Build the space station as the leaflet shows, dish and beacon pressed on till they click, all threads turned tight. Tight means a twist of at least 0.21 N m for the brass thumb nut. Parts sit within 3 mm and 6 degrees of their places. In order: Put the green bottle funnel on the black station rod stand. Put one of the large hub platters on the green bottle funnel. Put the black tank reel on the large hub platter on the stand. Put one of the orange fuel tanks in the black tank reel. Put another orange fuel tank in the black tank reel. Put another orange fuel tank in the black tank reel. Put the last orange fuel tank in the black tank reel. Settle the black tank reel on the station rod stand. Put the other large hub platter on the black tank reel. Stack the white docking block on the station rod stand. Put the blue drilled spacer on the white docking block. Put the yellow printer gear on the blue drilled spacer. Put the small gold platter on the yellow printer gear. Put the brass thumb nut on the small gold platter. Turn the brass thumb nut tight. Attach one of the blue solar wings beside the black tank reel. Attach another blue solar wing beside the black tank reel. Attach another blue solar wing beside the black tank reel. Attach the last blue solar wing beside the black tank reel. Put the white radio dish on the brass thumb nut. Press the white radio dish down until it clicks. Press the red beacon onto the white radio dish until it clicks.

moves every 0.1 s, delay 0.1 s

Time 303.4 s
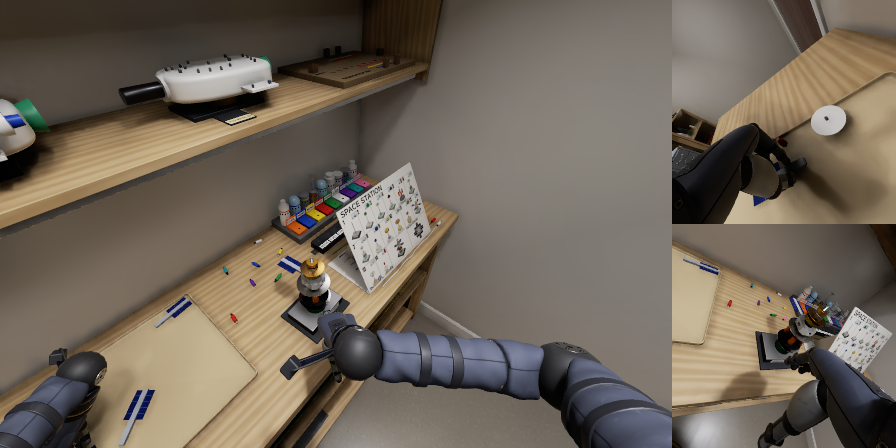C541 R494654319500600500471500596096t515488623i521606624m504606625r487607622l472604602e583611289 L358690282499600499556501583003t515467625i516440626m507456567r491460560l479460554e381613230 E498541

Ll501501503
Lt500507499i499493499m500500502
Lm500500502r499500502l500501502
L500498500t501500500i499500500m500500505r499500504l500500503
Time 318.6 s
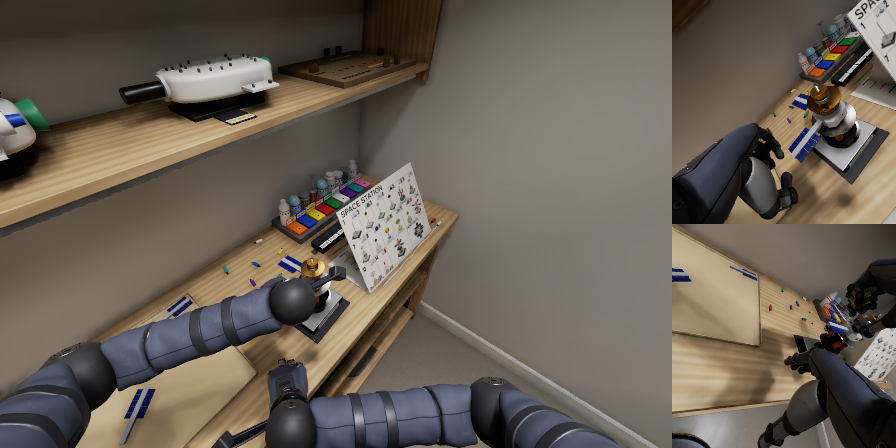C541 R470669298500600500468500595096t515488623i521606624m504606625r487607622l472604602e559624281 L468643335501600504554503416010t518471606i518435608m507457574r490460566l479460559e406606285 E498541

L492491465498517501500
L495494475498512501500e482492491
L498497487498506500500e490494496
L500499497
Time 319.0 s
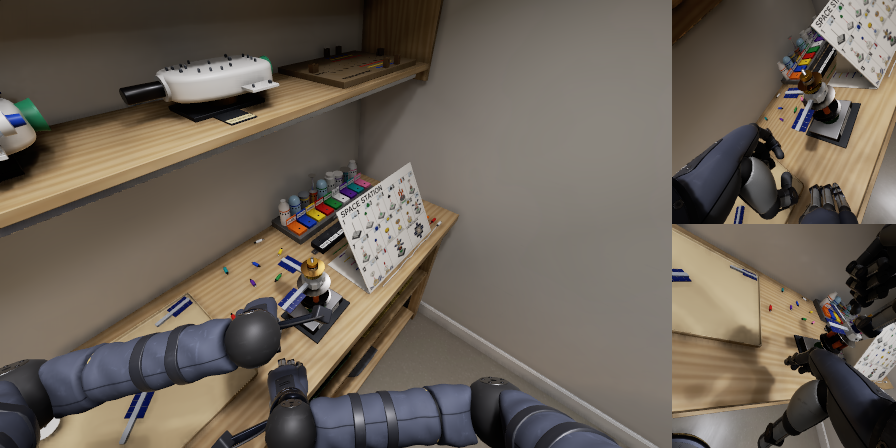C541 R470669298500600500468500595096t515488623i521606624m504606625r487607622l472604602e559624281 L465640319500600501531501405010t518471606i518435608m507457574r490460566l479460559e394603279 E498541

L501500501500500500500
hold
hold
hold
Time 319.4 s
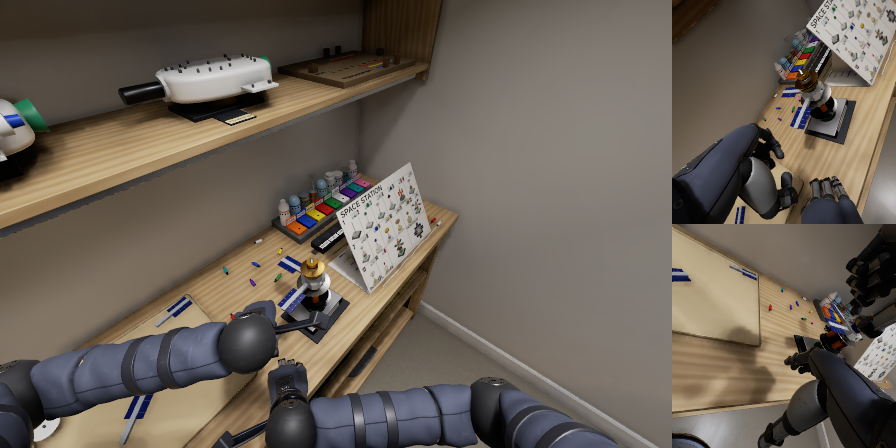C541 R470669298500600500468500595096t515488623i521606624m504606625r487607622l472604602e559624281 L465639318500600500529500404010t518471606i518435608m507457574r490460566l479460559e393602278 E498541

B500500504
B500500511
B500500520
R499500499 L498500500 B500500529
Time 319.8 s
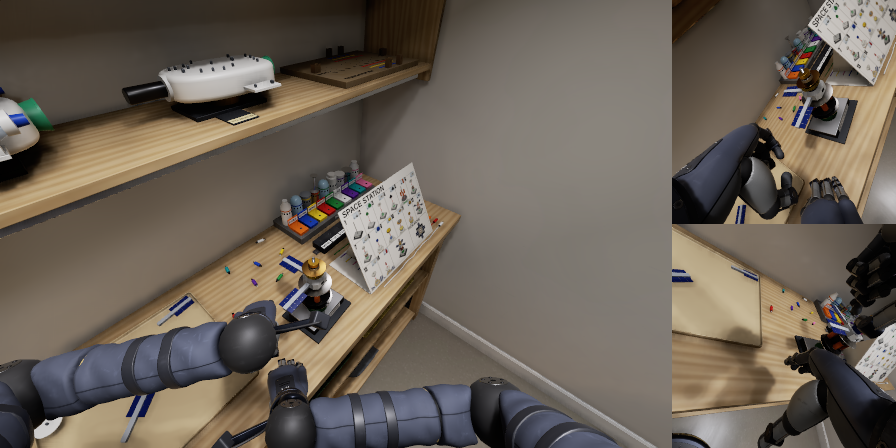C541 R470669298500600500468500595096t515488623i521606624m504606625r487607622l472604602e559624281 L465639318500600500529500404010t518471606i518435608m507457574r490460566l479460559e393602278 E498541

B500500537
B500500544
B500500550
L500500499 B500500556
